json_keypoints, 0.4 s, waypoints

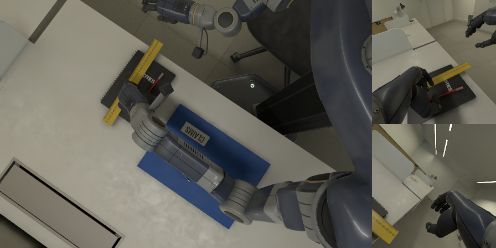R 323 -349 97, 51 -37 -78, 68 -39 63, 37, tips 15 21 124, 21 73 125, 4 73 126, -12 74 122, -28 75 109. L 397 -132 55, -26 -26 -93, -70 71 0, 12, tips 17 -28 107, 18 -66 108, 7 -43 74, -10 -40 66, -21 -39 59. Camera 306 69 943, -2 -9 -100, -98 19 0
{"right": {"points": [261.8, -304.5, 190.4, 303.7, -337.5, 79.2, 342.3, -359.7, 115.0], "thumb": [14.7, 20.6, 124.2], "index": [21.0, 72.7, 125.3], "middle": [3.9, 72.8, 125.5], "ring": [-12.3, 73.6, 121.8], "little": [-27.6, 75.4, 109.4]}, "left": {"points": [427.9, -101.6, 166.9, 385.8, -120.9, 55.1, 408.4, -143.9, 55.2], "thumb": [17.4, -27.5, 106.6], "index": [17.6, -66.2, 108.0], "middle": [6.6, -43.3, 73.8], "ring": [-10.2, -40.1, 66.2], "little": [-21.0, -38.6, 59.5]}}

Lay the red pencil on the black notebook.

{"right": {"points": [261.6, -304.5, 190.4, 303.7, -337.5, 79.3, 342.2, -359.7, 115.1], "thumb": [14.6, 20.9, 124.2], "middle": [3.9, 72.9, 125.1], "ring": [-12.3, 73.0, 121.7], "little": [-27.1, 75.2, 108.7]}, "left": {"points": [428.1, -101.4, 227.7, 385.9, -120.4, 115.8, 408.7, -143.5, 115.9], "thumb": [17.0, -26.8, 106.7], "middle": [6.6, -43.3, 73.9], "ring": [-10.3, -40.0, 65.5], "little": [-20.6, -38.7, 59.5]}}
